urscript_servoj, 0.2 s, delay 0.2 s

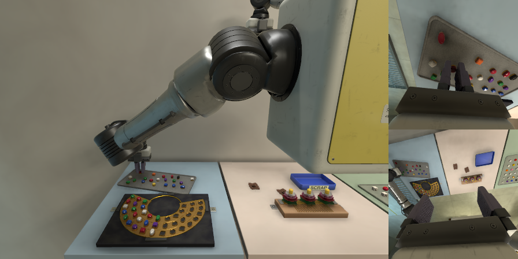R joints 124 4 -99 67 124 -97 63, 525 46 569, 0 0 -100, 0 -100 0, 94. L joints 32 50 -32 65 57 -82 0, 515 544 44, 0 0 -100, 2 -100 0, 13. Torso joints 420. Camera -340 317 456, 97 -2 -25, -2 -100 1
servoj([2.1617, 0.0637, -1.7326, 1.1676, 2.1588, -1.6981, 1.0935]) # right
rq_move(0) # right
servoj([0.5511, 0.8790, -0.5554, 1.1418, 0.9980, -1.4306, 0.0026]) # left
rq_move(220) # left
set_torso([0.420])

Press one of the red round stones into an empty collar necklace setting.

servoj([0.3275, 1.0457, -0.5161, 1.5227, 1.0795, -1.4181, 0.1951]) # left
rq_move(254) # left
